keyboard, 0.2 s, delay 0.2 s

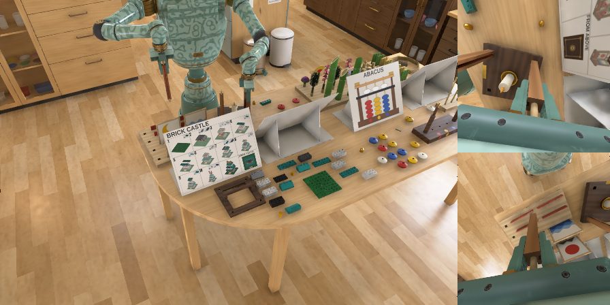R -337 864 1500, 1 100 0, 97 -1 24, 20. L 79 1007 1463, 1 100 0, 6 0 -100, 19. Base. Camera 1209, -1 69 72, 100 2 0

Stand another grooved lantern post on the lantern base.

R> x20 L> f4 x19
